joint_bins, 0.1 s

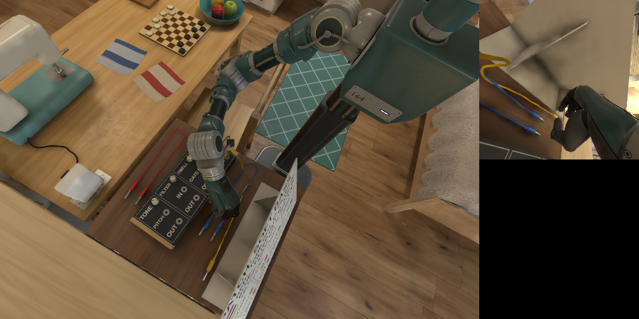R joints 11 39 -13 109 70 -66 -72, 509 -158 114, 46 4 -89, 9 99 10, 6, tips 17 32 106, 18 62 108, 6 43 74, -10 40 67, -21 39 60. Torso joints 764. Base. Camera 616 -125 796, -38 -10 -92, -55 83 13

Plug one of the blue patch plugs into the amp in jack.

130 124 122 121 124 133 117 15 128 128 128 128 128 128 128 128 128 128 128 128 128 128 128 128 128 128 128
